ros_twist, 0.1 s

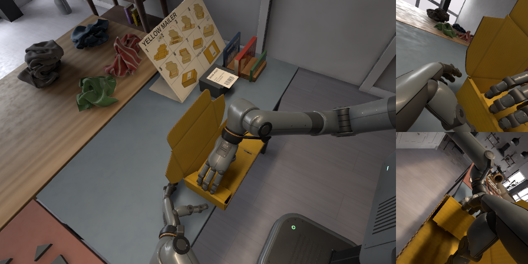R 487 45 78, 10 13 -99, 5 99 14, 96, tips 17 -17 120, 29 109 122, 6 113 122, -18 111 119. L 544 142 53, -18 -88 -44, -98 17 7, 96, tips 17 20 119, 30 -112 119, 6 -114 121, -19 -114 117. Base. Camera 329 303 794, 36 -42 -83, -84 -53 -10

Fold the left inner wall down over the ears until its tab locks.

right_twist: {linear: {x: 0.000, y: 0.000, z: 0.000}, angular: {x: 0.00, y: 0.00, z: 0.00}}
right_gripper: {position: 0.096}
right_thumb: {thumb_x: 0.000, thumb_y: 0.000, thumb_z: 0.000}
right_index: {index_x: 0.000, index_y: 0.000, index_z: 0.000}
right_middle: {middle_x: 0.000, middle_y: 0.000, middle_z: 0.000}
right_ring: {ring_x: 0.000, ring_y: 0.000, ring_z: 0.000}
left_twist: {linear: {x: -0.098, y: 0.029, z: 0.009}, angular: {x: 0.26, y: -0.17, z: 0.48}}
left_gripper: {position: 0.096}
left_thumb: {thumb_x: 0.000, thumb_y: 0.000, thumb_z: 0.000}
left_index: {index_x: 0.000, index_y: 0.000, index_z: 0.000}
left_middle: {middle_x: 0.000, middle_y: 0.000, middle_z: 0.000}
left_ring: {ring_x: 0.000, ring_y: 0.000, ring_z: 0.000}
cmd_vel: {linear: {x: 0.000, y: 0.000}, angular: {z: 0.00}}
